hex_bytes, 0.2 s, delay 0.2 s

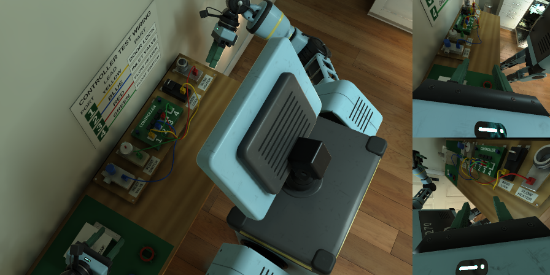R 24 1218 781, -39 63 -67, -17 66 73, 53. L -257 1196 196, 41 53 74, 87 0 -49, 53. Base. Camera 1421, 1 92 38, 100 -1 0

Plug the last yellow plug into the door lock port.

79D78678C83A8704277EA80080080080080080083C800800800
